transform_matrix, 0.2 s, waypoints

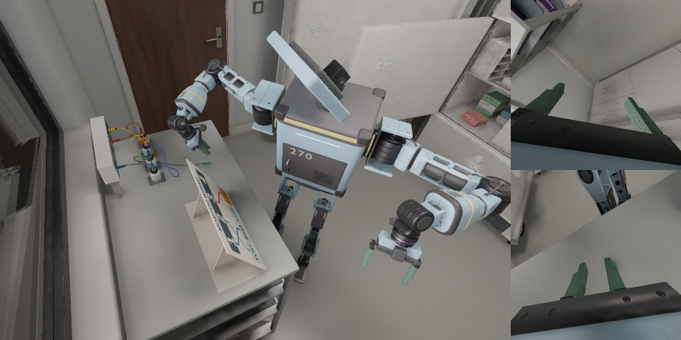R 98 -507 64, -30 48 -82, 85 52 0, 32. L 440 339 199, 42 -1 -91, 1 100 -1, 110. Base. Camera 962 98 1031, -64 -25 -73, -42 91 5
right matrix: -0.428 0.854 -0.296 0.098 0.704 0.520 0.483 -0.507 0.567 -0.002 -0.824 0.064; gripper: 0.032
left matrix: -0.907 0.005 0.421 0.440 0.002 1.000 -0.007 0.339 -0.421 -0.006 -0.907 0.199; gripper: 0.110
base: 0.000 0.000 0.000

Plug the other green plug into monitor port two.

right matrix: -0.408 0.867 -0.287 0.130 0.718 0.499 0.485 -0.493 0.563 -0.008 -0.826 0.024
left matrix: -0.910 0.005 0.415 0.441 0.004 1.000 -0.004 0.339 -0.415 -0.002 -0.910 0.200
